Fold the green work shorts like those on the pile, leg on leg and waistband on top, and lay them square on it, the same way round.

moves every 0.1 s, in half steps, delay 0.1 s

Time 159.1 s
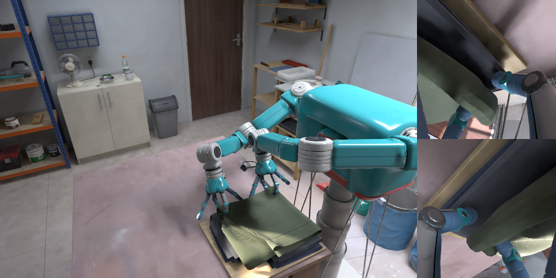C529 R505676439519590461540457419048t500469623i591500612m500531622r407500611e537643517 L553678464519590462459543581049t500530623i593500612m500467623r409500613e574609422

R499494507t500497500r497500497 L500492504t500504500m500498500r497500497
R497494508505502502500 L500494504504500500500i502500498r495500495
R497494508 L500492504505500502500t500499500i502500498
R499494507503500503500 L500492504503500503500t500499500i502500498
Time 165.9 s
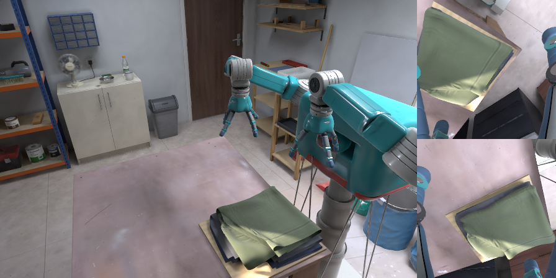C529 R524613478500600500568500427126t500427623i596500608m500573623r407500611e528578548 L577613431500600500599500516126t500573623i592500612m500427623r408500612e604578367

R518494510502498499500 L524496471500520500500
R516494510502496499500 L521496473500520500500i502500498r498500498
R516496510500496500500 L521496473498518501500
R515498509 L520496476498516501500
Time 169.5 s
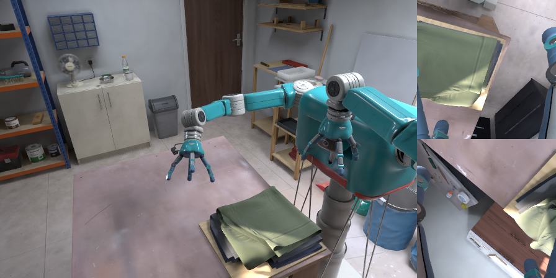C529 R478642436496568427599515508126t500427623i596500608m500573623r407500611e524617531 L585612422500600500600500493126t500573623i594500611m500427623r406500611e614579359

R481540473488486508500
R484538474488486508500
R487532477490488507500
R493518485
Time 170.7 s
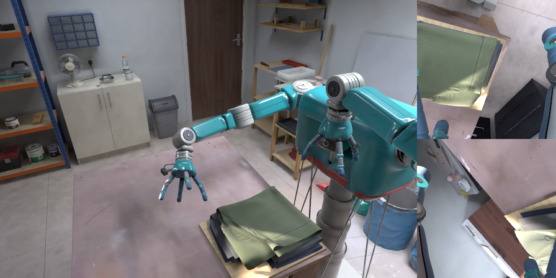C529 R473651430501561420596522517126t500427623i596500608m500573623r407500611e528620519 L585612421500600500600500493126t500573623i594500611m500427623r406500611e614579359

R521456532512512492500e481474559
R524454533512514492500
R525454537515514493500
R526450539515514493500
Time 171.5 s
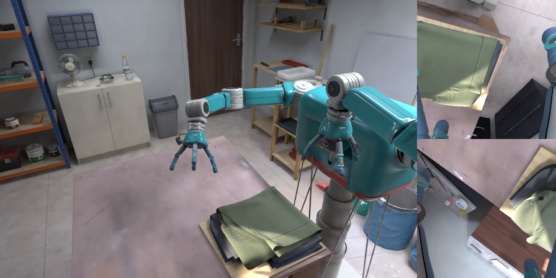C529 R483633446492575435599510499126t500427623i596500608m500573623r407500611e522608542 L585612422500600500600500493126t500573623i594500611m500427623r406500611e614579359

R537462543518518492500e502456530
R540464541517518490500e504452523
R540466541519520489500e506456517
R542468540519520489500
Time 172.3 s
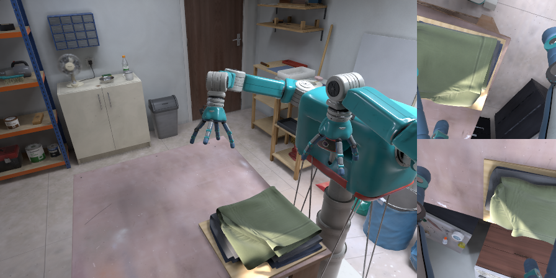C529 R499619464488591461596500472126t500427623i596500608m500573623r407500611e524591551 L585612422500600500600500493126t500573623i594500611m500427623r406500611e614579359

R546474538519518489500
R545476537520518491500
R544480535518518492500 Lr497500497
R543482533516518493500 Li503500497
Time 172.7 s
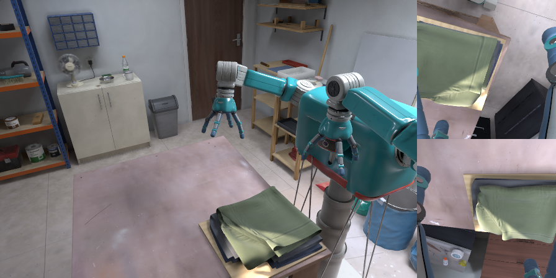C529 R509614472491596475591498459126t500427623i596500608m500573623r407500611e526585553 L585612422500600500600500493126t500573623i594500611m500427623r406500611e614579359

R543484533516516491500e510472507
R543488531516514491500e508478507
R541488528515514493500e506484504
R539492524513514494500e505488502
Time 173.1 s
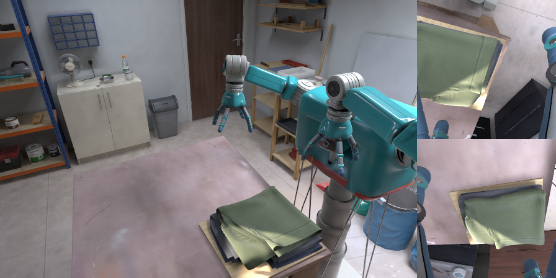C529 R518611479494599487585498448126t500427623i596500608m500573623r407500611e528579555 L585612422500600500600500493126t500573623i594500611m500427623r406500611e614579359

R537492523513514494500
R534494522512512492500
R531496519510510493500
R518498511
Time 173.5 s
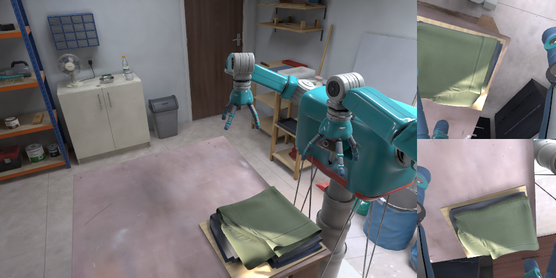C529 R526610484498600497579500439126t500427623i596500608m500573623r407500611e529577555 L585612422500600500600500493126t500573623i594500611m500427623r406500611e614579359

R509498505502502499500
hold
hold
hold
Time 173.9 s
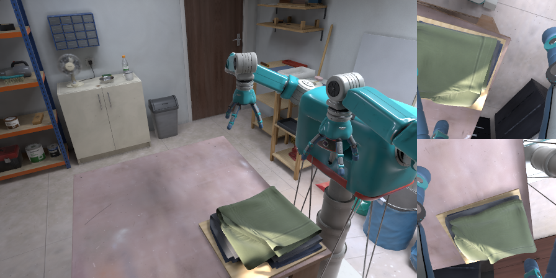C529 R528610486500600500578500437126t500427623i596500608m500573623r407500611e529577556 L585612422500600500600500493126t500573623i594500611m500427623r406500611e614579359

hold
hold
hold
hold
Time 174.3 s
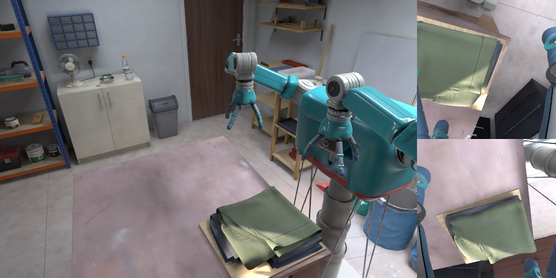C529 R528610486500600500578500437126t500427623i596500608m500573623r407500611e529577556 L585612422500600500600500493126t500573623i594500611m500427623r406500611e614579359

hold
hold
hold
hold
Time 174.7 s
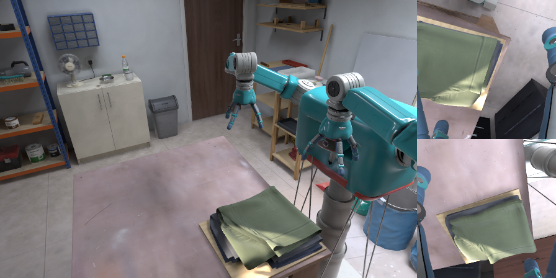C529 R528610486500600500578500437126t500427623i596500608m500573623r407500611e529577556 L585612422500600500600500493126t500573623i594500611m500427623r406500611e614579359

hold
hold
hold
hold
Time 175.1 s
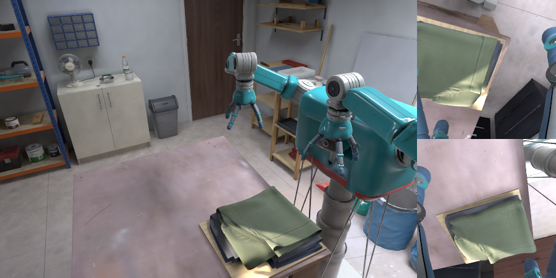C529 R528610486500600500578500437126t500427623i596500608m500573623r407500611e529577556 L585612422500600500600500493126t500573623i594500611m500427623r406500610e614579359

hold
hold
hold
Lr497500497
hold
Li503500497
done
